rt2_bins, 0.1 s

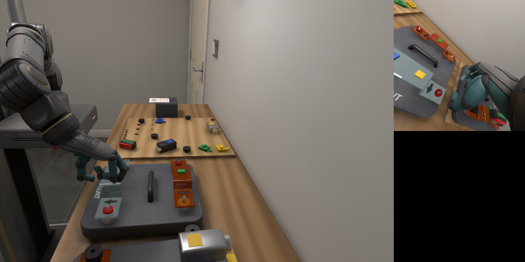R 359 -505 133, 0 0 -100, 99 -17 0, 20, tips 14 17 91, 14 62 91, 6 37 62. Base. Camera 478 -911 424, 14 90 -40, 99 -14 5

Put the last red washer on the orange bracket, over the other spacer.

0 128 127 127 128 128 128 192 128 128 128 128 128 128 128 128 128 128 133 128
